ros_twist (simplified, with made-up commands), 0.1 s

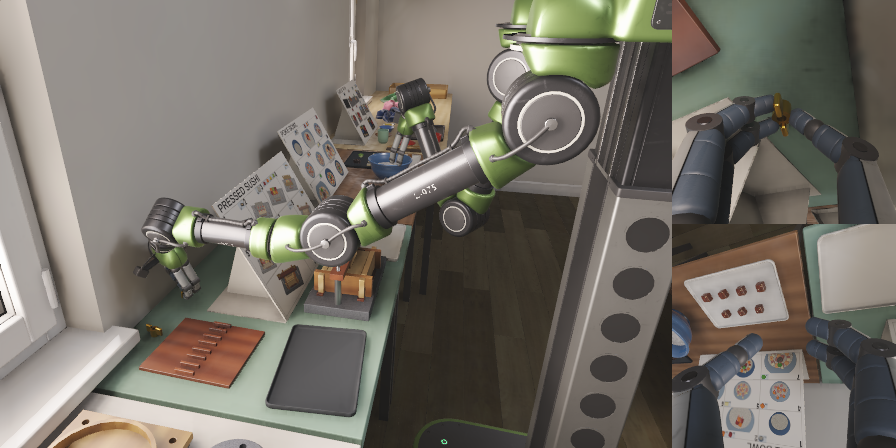R 381 -482 1011, 23 -19 -96, 12 98 -17, 39, tips 0 -29 145, 12 28 146, -12 28 146. L 774 117 831, -9 -26 -96, 88 -47 4, 8, tips 0 13 144, 12 -15 146, -12 -11 146. Base. Camera 186 951 1428, 24 -88 -41, -96 -27 0

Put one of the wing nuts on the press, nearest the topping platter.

right_twist: {linear: {x: 0.000, y: 0.000, z: 0.000}, angular: {x: 0.00, y: 0.00, z: 0.00}}
right_gripper: {position: 0.040}
right_thumb: {thumb_x: 0.000, thumb_y: 0.000, thumb_z: 0.000}
right_index: {index_x: 0.000, index_y: 0.000, index_z: 0.000}
right_middle: {middle_x: 0.000, middle_y: 0.000, middle_z: 0.000}
left_twist: {linear: {x: -0.134, y: 0.080, z: 0.049}, angular: {x: -0.06, y: -0.06, z: -0.17}}
left_gripper: {position: 0.000}
left_thumb: {thumb_x: 0.000, thumb_y: 0.000, thumb_z: 0.000}
left_index: {index_x: 0.000, index_y: 0.000, index_z: 0.000}
left_middle: {middle_x: 0.000, middle_y: 0.000, middle_z: 0.000}
cmd_vel: {linear: {x: 0.000, y: 0.000}, angular: {z: 0.00}}
